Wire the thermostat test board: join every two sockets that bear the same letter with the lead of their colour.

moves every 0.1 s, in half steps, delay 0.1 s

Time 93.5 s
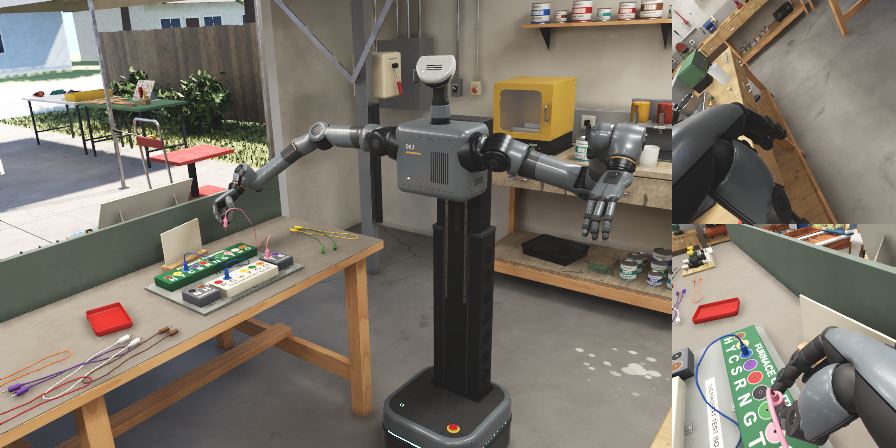C520 R382683786517571431402514490000t514537622i525560625m506544563r486543557e481613828 L654634591501600500567499574096t517513622i529394623m506393625r482393621e685633680

R486578498498512496500
R498572498t505516495i499483493
R500552500t504511497i499488496r500500499
R502528500t503509498i499490497m500501500
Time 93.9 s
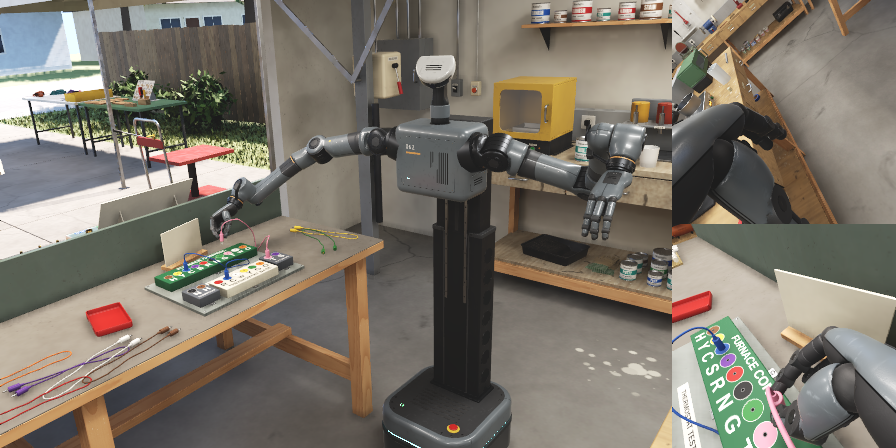C520 R379697786513569429402519500000t514537623i525560624m506544563r486543557e478626823 L653634591501600500567499574096t517513622i529394623m506393625r482393621e685633680

Rt504506499i500493498
R500500500502502500500
hold
Rt503508498
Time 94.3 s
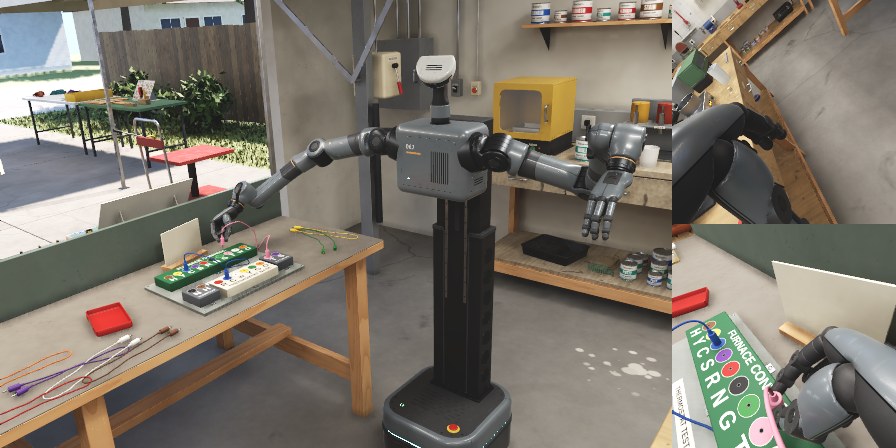C520 R379700786513569429402518500001t515535624i525560625m506545563r486543556e478628822 L654634591501600500567499574096t517513622i529394623m506393625r482393621e685633680

R500500500
R502500496502500500500
R506500494504500500500
R506500492504500498500
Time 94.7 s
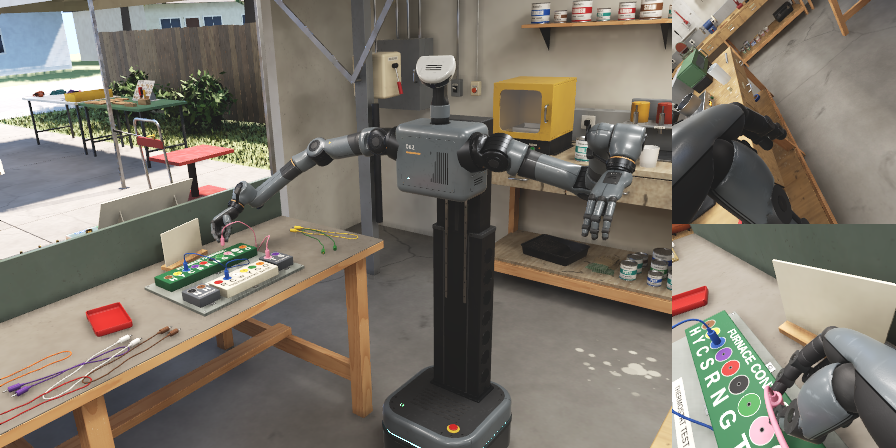C520 R379700785513570430402518501001t515535624i525560625m506545563r486543556e478628822 L653634591501600500567499574096t517513622i529394623m506393625r482393621e685633680

R506500492504500498500
R506500492504500498500
R506500492504498498500
R506502492504500498500
